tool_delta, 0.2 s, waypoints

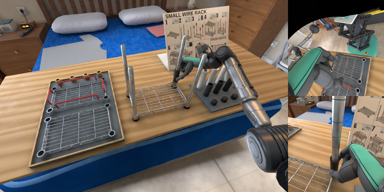R 155 419 519, -54 84 -12, -25 -3 97, 11, tips 15 29 124, 15 64 125, 7 45 64, -10 42 57, -22 41 52. L -400 184 280, 1 100 0, -88 0 47, 28, tips 15 -17 125, 15 -77 125, 6 -44 74, -10 -40 66, -21 -39 59. Base. Head 6 39. Camera 681, -1 73 68, 100 1 0

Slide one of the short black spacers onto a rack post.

R495500506500500500498t500501500i500500500m500500500r500499500l501500501 L500500500500500500501t500500500i500500500m499500500r500500500l500500500 B500500500
